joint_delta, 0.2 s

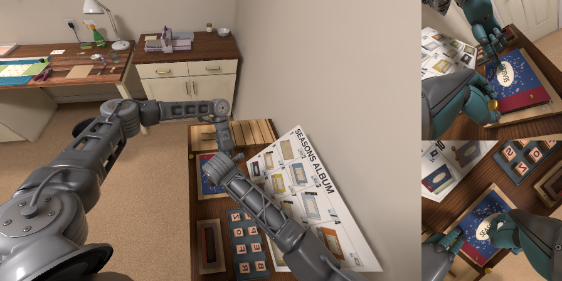R joints 68 -10 -91 80 59 -71 -152, 422 275 73, 37 75 -55, -24 -49 -83, 0, tips 33 78 94, 29 110 122, 5 40 64, -10 37 58. L joints 65 54 -81 75 116 -79 -99, 513 308 30, 0 1 -100, 37 93 1, 25, tips 15 -27 124, 24 -67 125, 6 -67 125, -10 -40 65. Torso joints 436. Base. Head 48 55. Camera 209 54 686, 39 43 -81, 74 -67 0

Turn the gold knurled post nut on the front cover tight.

R495504497502495508502500t500500500i501507497m500500500r500500500 L474597497626490709753501t500501500i500500500m500500500r500500501 B500500500
